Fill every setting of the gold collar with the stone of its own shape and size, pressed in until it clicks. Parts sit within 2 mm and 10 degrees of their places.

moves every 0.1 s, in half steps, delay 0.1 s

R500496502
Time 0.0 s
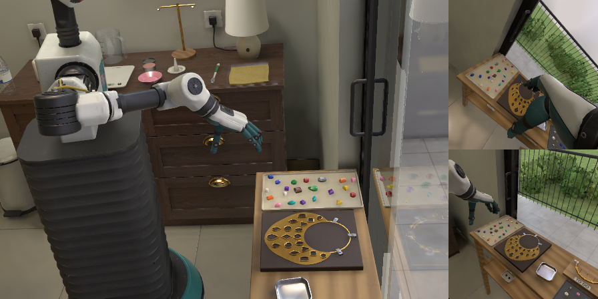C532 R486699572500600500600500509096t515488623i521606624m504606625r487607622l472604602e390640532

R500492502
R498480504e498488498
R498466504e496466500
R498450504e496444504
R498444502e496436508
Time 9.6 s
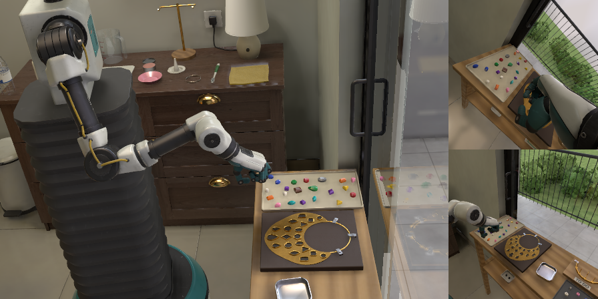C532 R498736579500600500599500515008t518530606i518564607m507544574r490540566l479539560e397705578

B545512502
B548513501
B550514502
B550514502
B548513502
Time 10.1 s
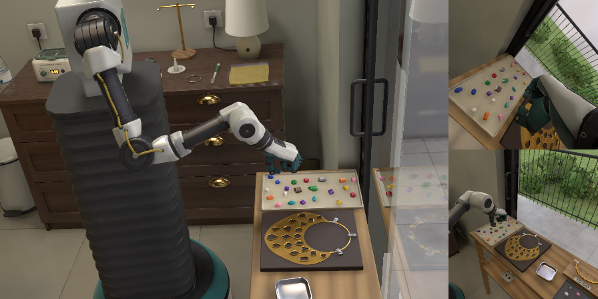C532 R521736589500600500599500516008t518530606i518564607m507544574r490540566l479539560e420705586

B546513502
B541512502
B535510501
B529507501
B521505501
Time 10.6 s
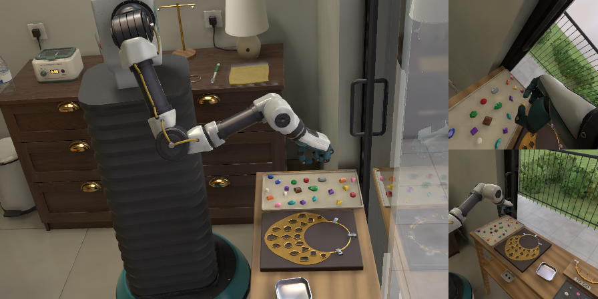C532 R544736599499600500599501516008t518530606i518564607m507544574r490540566l479539560e442705595

B513503501
hold
hold
hold
hold
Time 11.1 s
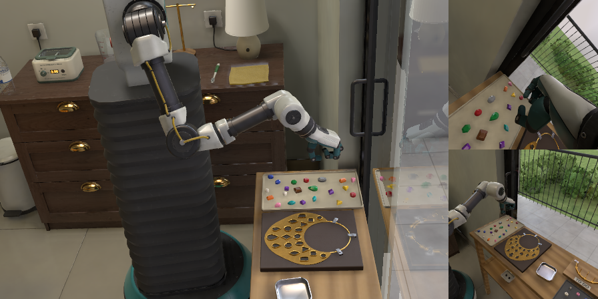C532 R550736601500600500599500516008t518530606i518564607m507544574r490540566l479539560e448705596

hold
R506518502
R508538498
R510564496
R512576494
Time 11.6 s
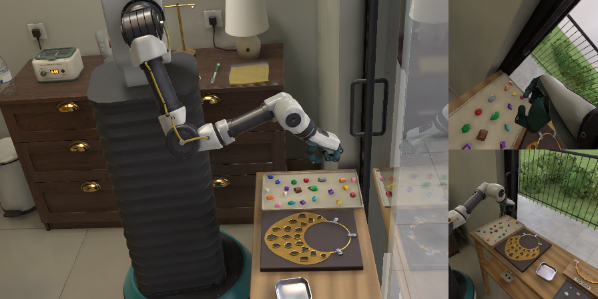C532 R550740600500600500599500517008t518530606i518564607m507544574r490540566l479539560e448706598

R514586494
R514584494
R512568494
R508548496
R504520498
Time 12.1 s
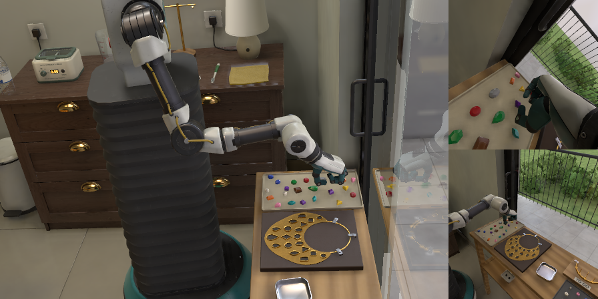C532 R554760598499600500599501517008t518530606i518564607m507544574r490540566l479539560e452707604

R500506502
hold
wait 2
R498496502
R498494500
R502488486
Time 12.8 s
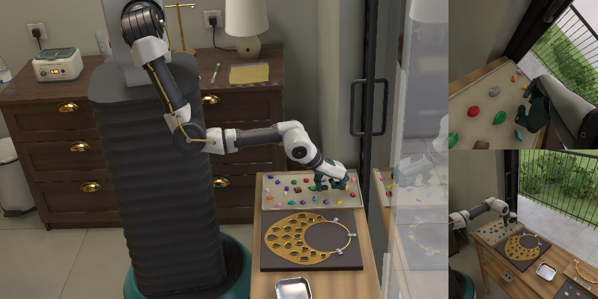C532 R554762598500600500599500516008t518530606i518564607m507544574r490540566l479539560e452707605

R508480470
R514482448
R518490438
R516496444
R510496462
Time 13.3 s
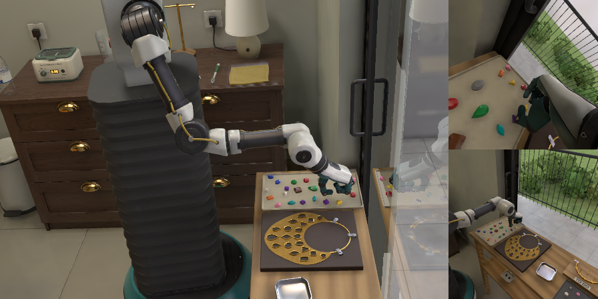C532 R557760588500600500599500517008t518530606i518564607m507544574r490540566l479539560e455704599

R504494482
hold
hold
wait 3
R498498500
hold
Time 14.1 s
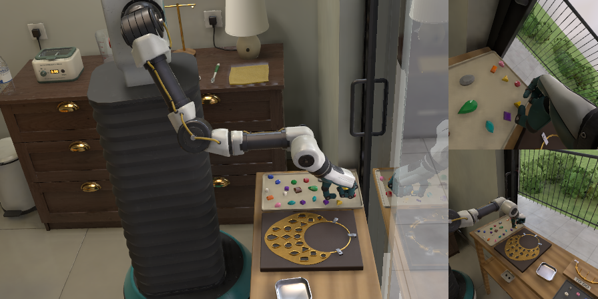C532 R558760584500600500599500516008t518530606i518564607m507544574r490540566l479539560e457702597

hold
hold
R462506510500488500500
R432512518500476500500
R436512516500476500500
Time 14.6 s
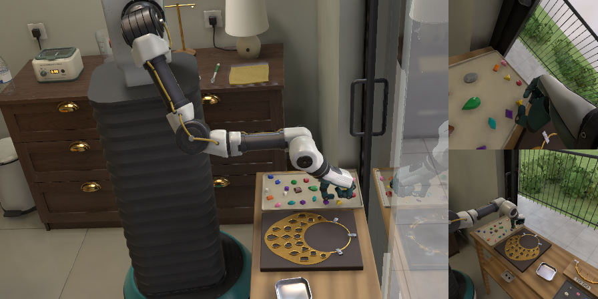C532 R554761585499600500598501521008t518530606i518564607m507544574r490540566l479539560e456702596

R470500510
hold
hold
hold
R500498502
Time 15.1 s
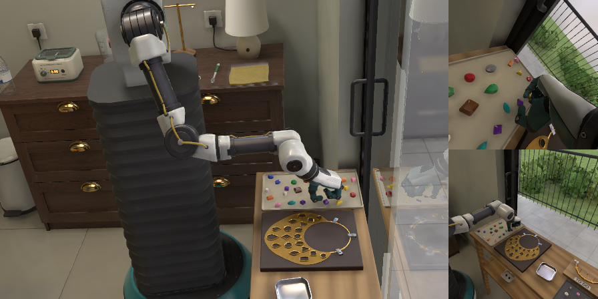C532 R548762586500600500596500529008t518530606i518564607m507544574r490540566l479539560e448703592

hold
R498508500
R498516500500502500500
hold
R500502502
hold
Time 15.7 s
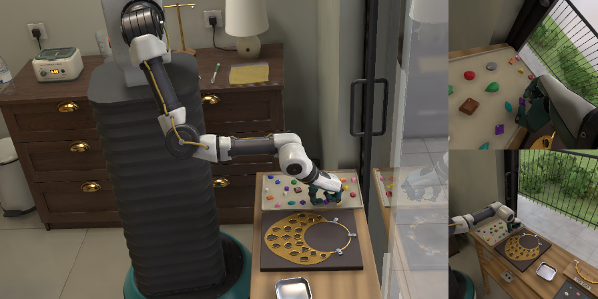C532 R548765586500600500596500528008t518530606i518564607m507544574r490540566l479539560e449703593

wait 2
Rt500505500i500496500
hold
Ri501496500
Ri501495500
Rt500497500i500499500
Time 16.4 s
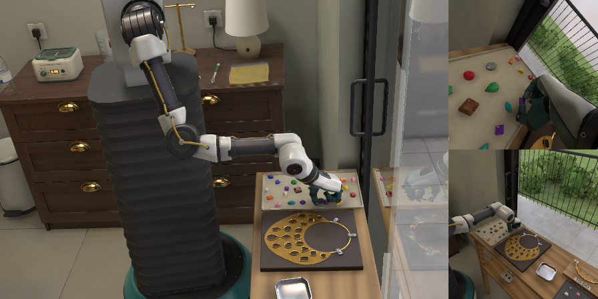C532 R548765586500600500596500528003t518535606i518561608m507544574r490540566l479539560e449703594

Rt500500499i500498499m500500498r500500498l500500498
Rt500502498i500498498m500500497r500500497l501500497
Rt500504498i500496498m500500497
Rm500500497r500500497l501500497
Ri501496499m500500497r500500497
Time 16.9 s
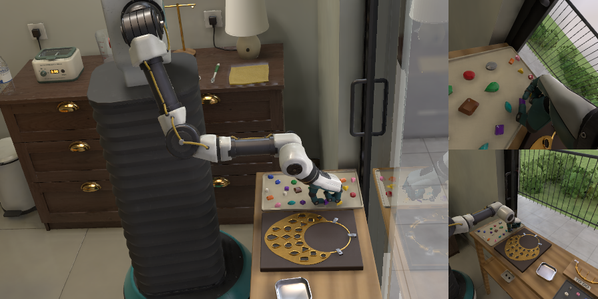C532 R548765586500600500596500528003t518533606i518559607m507544571r491540563l479539557e449703594

R500488502m500500497l500500498
R500474502m500500497r500500497l500500498
R492464494498508500500m500500497l500501498
R480464480498520500500
R464472464500538500500m500500497r499501498l500501499
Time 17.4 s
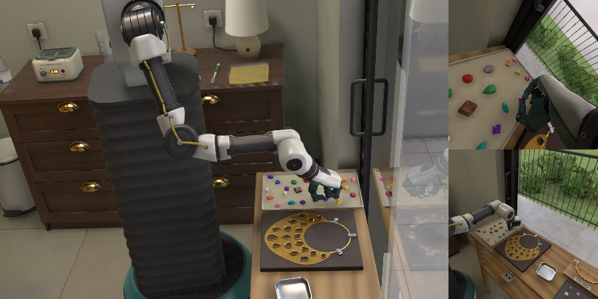C532 R548761585500600500597500525003t518534606i519559608m507544567r491540559l479540554e448703592

R454478446500552500500
R444486438500564500500
R442490434500568500500
R442496434500568500500i500496498m500501500r500502499l500501499
R442498434500568500500
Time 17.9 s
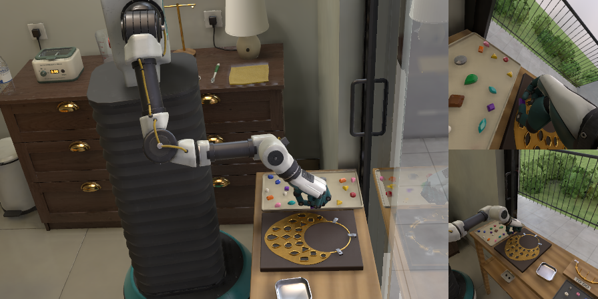C532 R536757572500600500598500479003t518534606i519559608m507544564r490541558l478541553e434701584

R442498434500568500500
R444498436500568500500
R444498436500568500500
R444500436500568500500
R450502442498560500500
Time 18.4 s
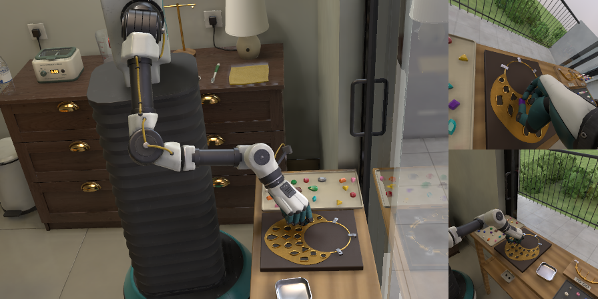C532 R522757556500600501571500430003t518534606i518559608m507545564r490542557l478541552e425697578

R464502458498546502500
R478504476500528502500
R490510490
R496512498500504500500
hold
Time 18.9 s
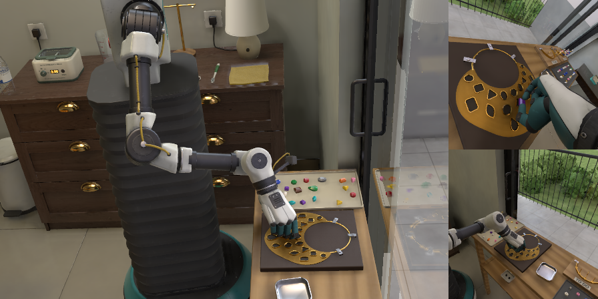C532 R515759547500600501549501413003t518534606i518559608m507545564r490542557l478541552e423695576

R502500504
hold
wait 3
R502496502
hold
R502496500
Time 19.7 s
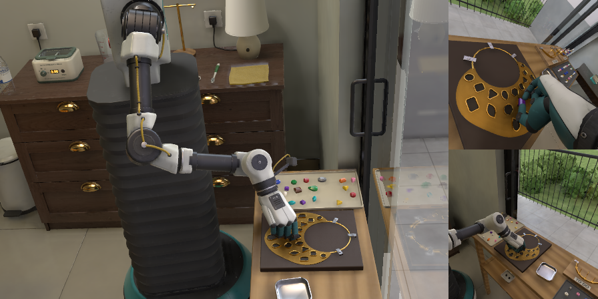C532 R515760548500600500549500413003t518534606i518559608m507545564r490542557l478541552e423696577

hold
hold
hold
R500502502500502500500
R500504502500504500500
R500504504
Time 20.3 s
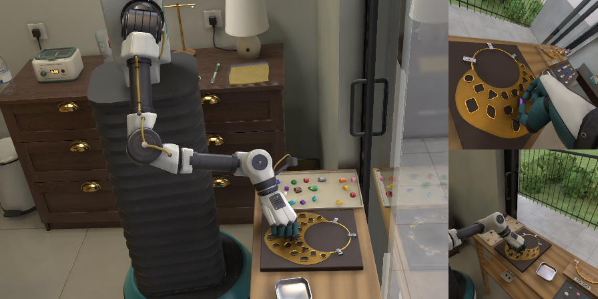C532 R516760547500600500548500412003t518534606i518559608m507545564r490542557l478541552e424696577

R500500502
hold
hold
hold
Rt500502499
Rt500501500i500499500
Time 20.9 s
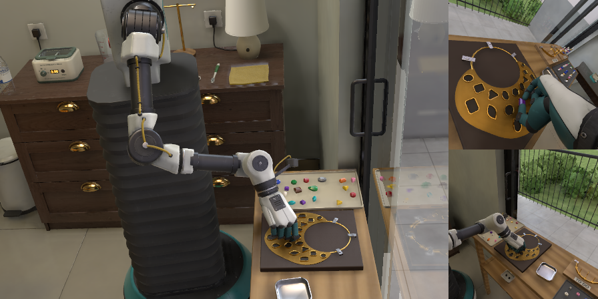C532 R515761547500600500547500412003t518533606i518559608m507545564r490542557l478541552e424697578

R500496502t500499500i500501500
Rt500497500i500503500
Rt500497500
Rt500499500i499503500m500499504r500498503l501498502
Rm500499507r500497504l500499503
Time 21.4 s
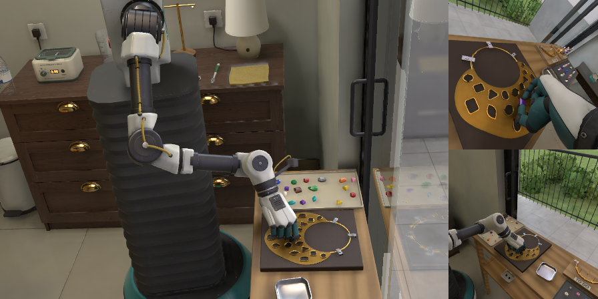C532 R515761547500600501547501412007t517531606i518561608m507545564r490542557l478541552e424697578

R500488502i500501500m500499507r500498507l501497504
R502480506m499500505l500499505
R510480524498496500500m499500503
R518490548500492500500r500500502l500501503
R530496578500488500500
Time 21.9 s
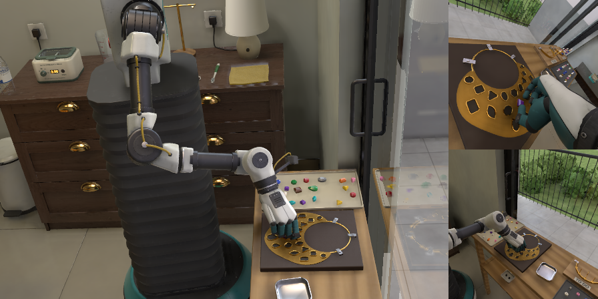C532 R516759548500600500548500412007t517531606i518563608m506543573r490540564l478539558e424696578

R536498596500486500500m500500501r500500501l501500501
R543496608500484500500
R543498608500484500500
R543502608500484500500
R540508604500484500500
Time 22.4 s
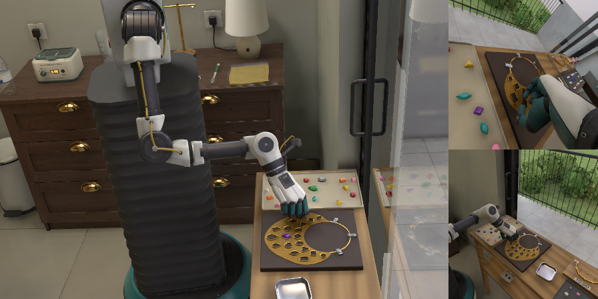C532 R524758570500600500558500418007t517531606i518563608m506543574r490540566l479539560e429707595

R532516586500486500500
R522520560500490500500
R510516530
hold
hold
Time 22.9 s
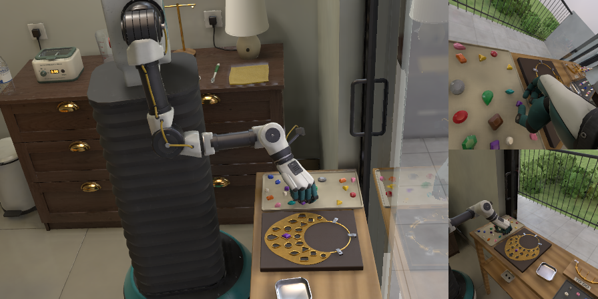C532 R531762588500600500565500424007t517531606i518563608m506543574r490540566l479539560e435713613

hold
hold
R496500502500498500500
R494502502
R494510502
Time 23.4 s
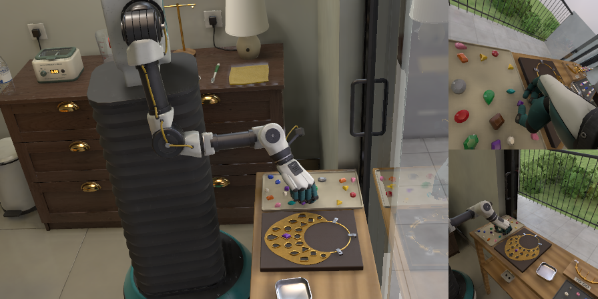C532 R531763588500600500566500425007t517531606i518563608m506543574r490540566l479539560e434713612

R498512502
R500512502
hold
hold
hold
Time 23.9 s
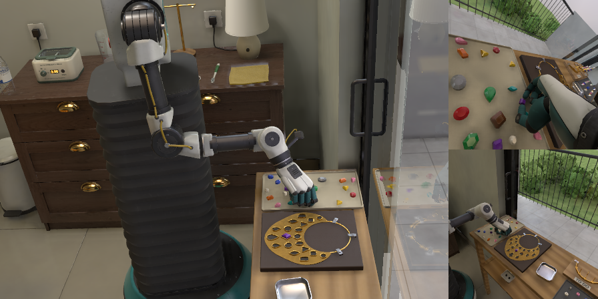C532 R531765588500600500566500425007t517531606i518563608m506543574r490540566l479539560e434713613

Rt500505500i500495500
hold
Ri500495500
Rt500501500
Rt500499499i500497498l500500499
Rt501501498i501496497m500500497r500500497l500500497
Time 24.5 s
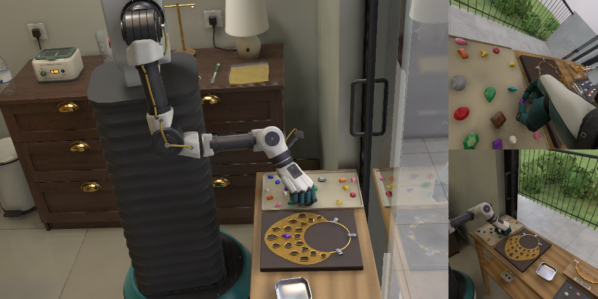C532 R531765588500600500566500425002t517535607i518559609m506543574r490540566l479539560e434713613

R498494502
R500480502t501504498i501496498m500500497r500500497
R500464498500498500500t500504498m500500497r500500497l501501498
R504458482500484500500m500500497l501501498
R506460464500466500500i500496499m500500497r500500497l500501498
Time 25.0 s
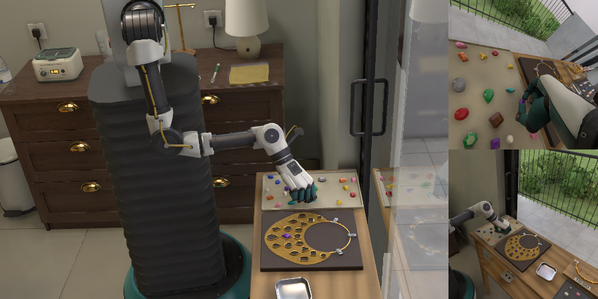C532 R531761588500600500567500425002t518534606i519558607m506543569r490540562l479540556e434713612

R510474440500446500500m500500497r500501497l500500498
R514488424500432500500
R514496414500426500500m500501498l500501498
R514498416500426500500
R512498434500440498500m500501499r499501499
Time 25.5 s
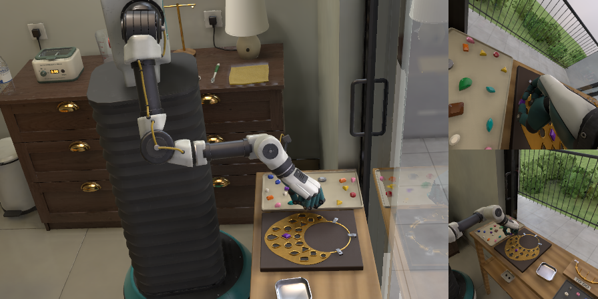C532 R534758569499600500596501472002t518534606i518558608m506544565r490541558l478541553e431700583

R510500454500458498500
R504508480
R502512494500492500500
R498512502
hold
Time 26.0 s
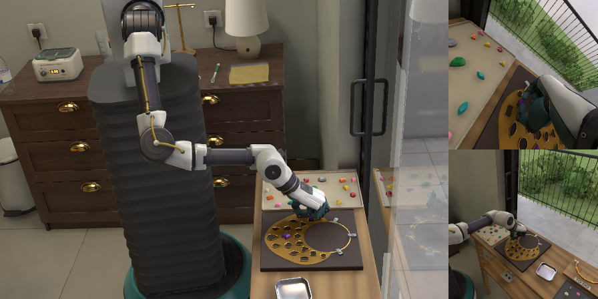C532 R535760563500600500600500491003t518534606i518558608m506545565r490541558l478541552e433695577

hold
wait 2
R498500502500502500500
R498502502
R498502502
R500500502
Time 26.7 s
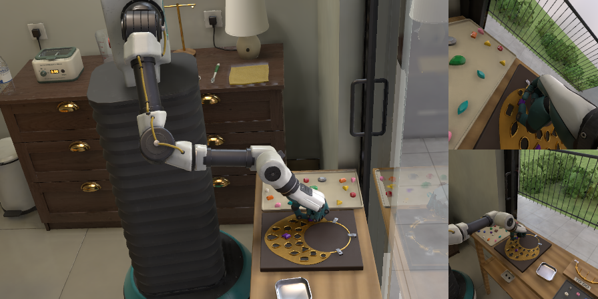C532 R535761563500600500600500490003t518534606i518558608m506545565r490541558l478541552e433696578

hold
hold
hold
Rt500502499i500498499
Rt500499500i500499500
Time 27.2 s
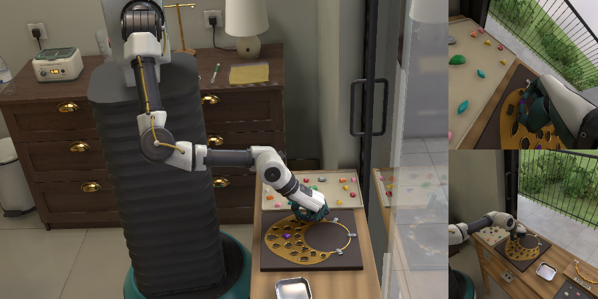C532 R535761563500600500599500490003t518534606i518558608m506545565r490541558l478541552e433696578

Rt500498501i500502500
Rt500495501i499505500
Rt500494501i499509500m500499502r500500502l500500502
Rt500496500i499506500m500499505l500500503
Rm500500506r500499506l501498505
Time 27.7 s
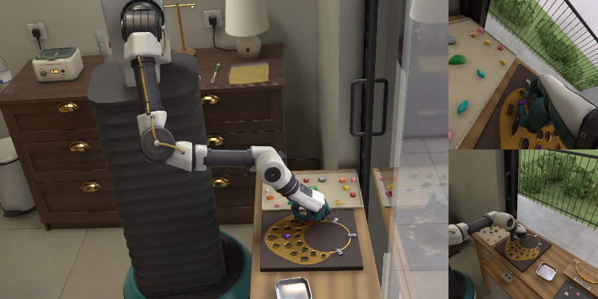C532 R535761563500600500599500490012t518528607i517566608m506544567r490541559l478541554e433696578

Rm500500506l501498504
R500492502m500500504r500499505l500500502
R500482502m500500502r500500502l500500502
R492480512500496500500m500500502r500500502
R476484528500490500500
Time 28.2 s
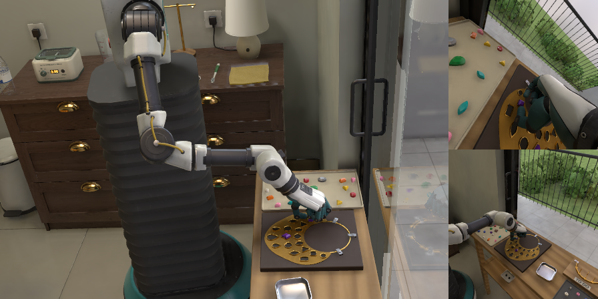C532 R535759563500600500600500490012t518528607i517566608m506544573r490540565l478540558e433696577

R456492552500482500500
R442494572500474500500
R432498584500470500500
R426498590500466500500
R426500590500466500500
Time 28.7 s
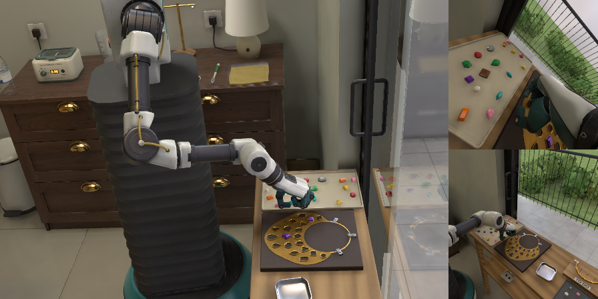C532 R523758577500600499600500508012t518528607i517566608m506543574r490540566l478540559e422693574

R428504592502466500500
R438512580502472500500
R452518560502478502500
R472518536500486502500
R490510518
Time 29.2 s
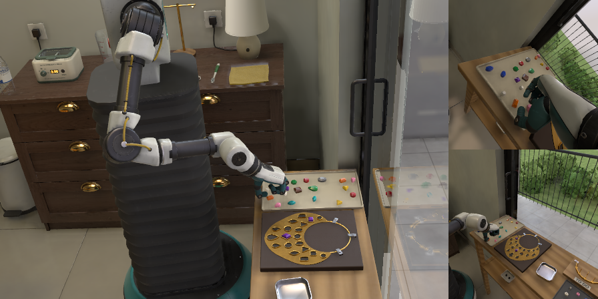C532 R508761595500600500595500531012t518528607i517566608m506543574r490540566l478540559e409693577

hold
hold
hold
R500508500
R500516500500502500500
R500516502
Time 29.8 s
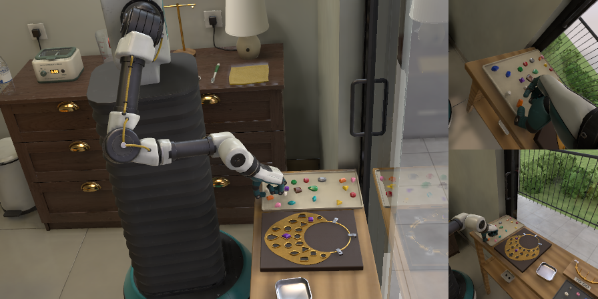C532 R507763596500600500595500533012t518528607i517566608m506543574r490540566l478540559e408695580

hold
hold
hold
Rt500505500i501494500
hold
Ri501494500
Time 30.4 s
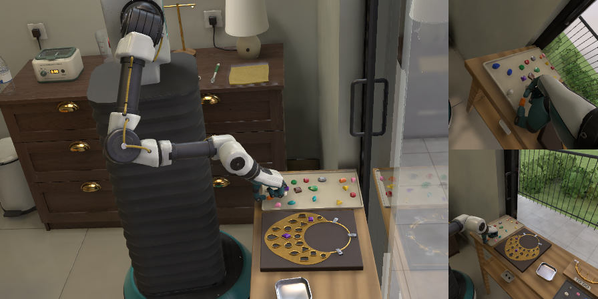C532 R507765596500600500595500532011t518528607i517565608m506543574r490540566l478540559e408696581

hold
R500498502t500500499i500497498m500500499r500500499
Rt500502498i501495497m500500497r500500497l501500498
R500490502
R502474502t500504498i501495498m500500497r500500497l501500497
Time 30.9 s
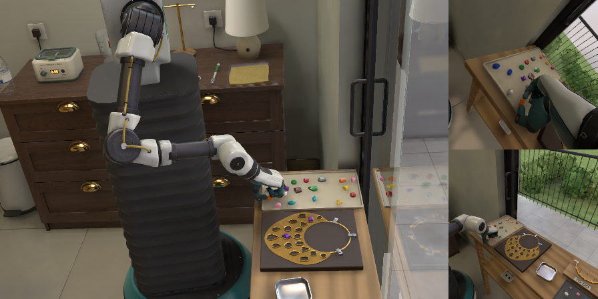C532 R507765596500600500595500532007t518530607i518561608m506543573r490540565l479540559e408696581

R510460490500504500500m500500497r500500497
R526458472500512500500m500500497l500500498
R546468446500524500500m500500497r500500497l500500498
R564482424500534500500
R574494410500540500500m500500497r500501498l500501498
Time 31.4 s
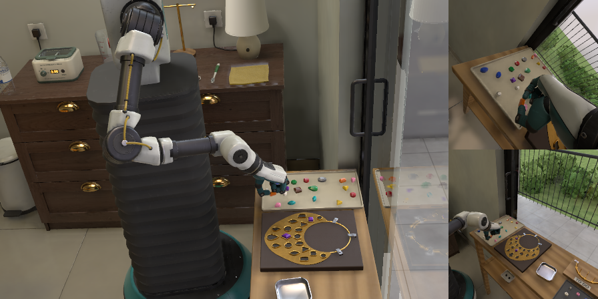C532 R511758591500600500597500525007t518531607i518561608m506543568r490540561l479540555e411691574

R578498406500542500500
R570500416498538500500
R552500438498530500500m500501499r500501499l500501499
R532506464498518500500
R514512486498508500500
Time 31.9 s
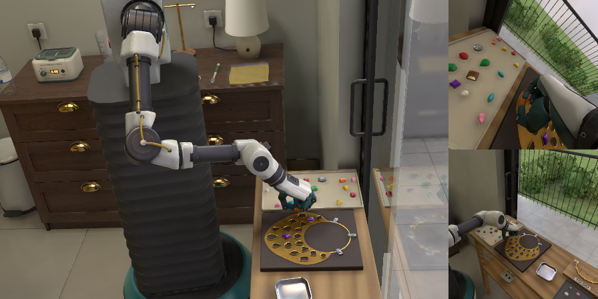C532 R528758569499600501600501492007t518531607i518561609m506544565r490541558l478541553e426694575

R502512498r500501499
R498506502
hold
hold
R500500502500504500500
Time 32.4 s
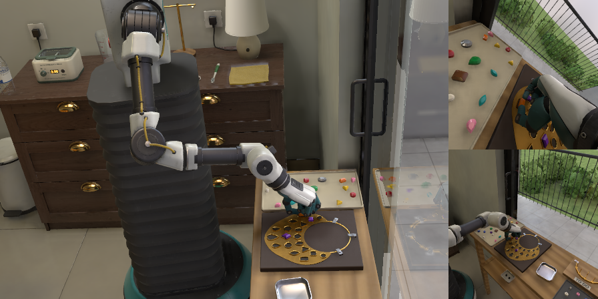C532 R529760568499600500600501490007t518531607i518561609m506544565r490542557l478542552e426695577

R498500504500506500500
R498502504500506500500
R498502502
R500502502
hold
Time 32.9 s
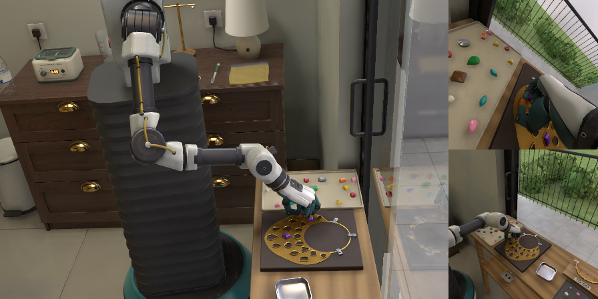C532 R529761568499600500599500487007t518531607i518561609m506544565r490542557l478542552e426696578

hold
hold
Rt500502499i500497499
Rt500500499i500499500
Rt500498500i500502500
Rt500496501i500504500
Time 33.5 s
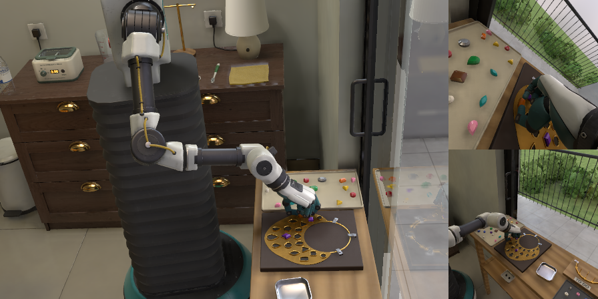C532 R529761568499600500599501487007t518531607i518561609m506544565r490542557l478542552e426696578

Rt500497500i500505499
Rt500499500m500499505r500500502l501498503
Rt500501499i500501499m500500506r500497504l500499503
Rm500500506r500498506l501497504
R500492502m500500505l501498503
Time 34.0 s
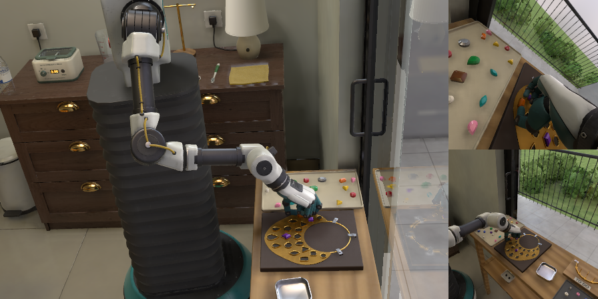C532 R529761568499600500599501487012t518528607i518566608m506544570r490540560l478540555e426696578

R500484502r500501503l501499503
R496482514r500500502
R488486536m500500501r500500502
R480492566500498500500l500500501
R472496592
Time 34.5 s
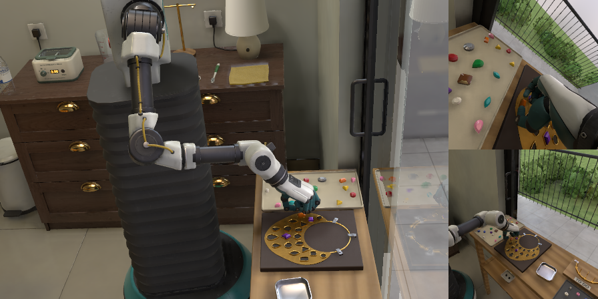C532 R528758572500600500599500487011t518529606i518566608m506544574r490540565l479539558e425696577

R467498608500496500500
R465500614
R468506598
R476522574500498500500
R486524544
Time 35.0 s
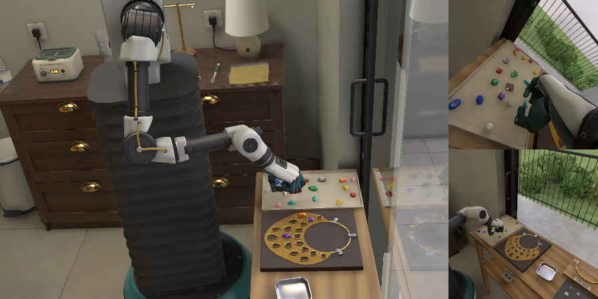C532 R520759596500600500599500489011t518529606i518566608m506544574r490540566l479539559e416706594

R496516522
hold
hold
hold
R500506502500498500500
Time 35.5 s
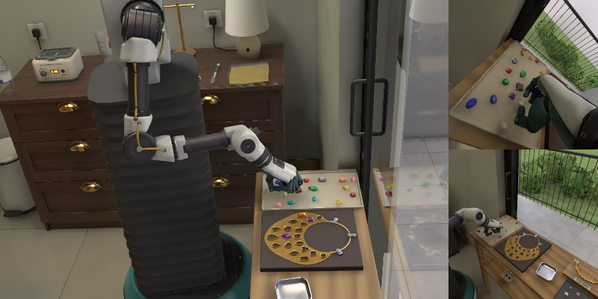C532 R519762600500600500599500490011t518529606i518566608m506544574r490540566l479539559e415709601

R498516502500496500500
R498516502
hold
hold
hold
